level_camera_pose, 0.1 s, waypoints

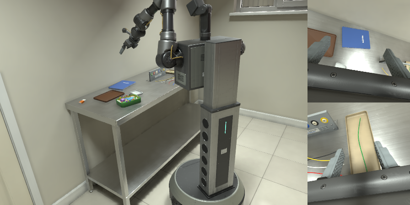R 262 515 2144, -63 61 48, 61 0 79, 62. L -213 287 1703, -49 61 62, 65 -22 73, 110. Base. Camera 1485, -2 39 92, 100 6 0
R565629786437561548561500579062 L447572676451561562565478573110 B500500500

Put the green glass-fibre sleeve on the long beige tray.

R573618780435558550561500579070
